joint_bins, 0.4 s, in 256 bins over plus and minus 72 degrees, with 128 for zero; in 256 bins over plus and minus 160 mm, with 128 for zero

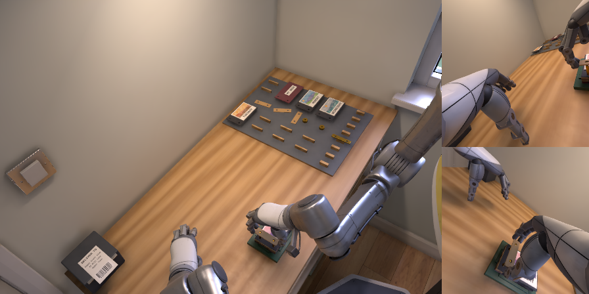R joints 8 8 -61 107 -28 -96 77, 438 -14 76, 2 -1 -100, 95 -31 2, 67, tips 12 8 134, 26 91 135, 7 92 135, -11 45 65. L joints 29 37 -51 93 71 -31 -21, 610 87 66, 5 -33 -94, -53 79 -31, 104, tips 9 10 133, 25 -112 135, 6 -113 135, -11 -113 131. Torso joints 905. Base. Camera 342 416 956, 28 -60 -75, -94 -33 -9

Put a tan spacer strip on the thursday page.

128 128 128 127 128 129 128 128 128 128 128 128 128 128 128 128 128 128 128 128 128 128 128 128 128 128 128 255 128 128 128 128 128 128 128 128 128 128 128 128 128 128 128 128
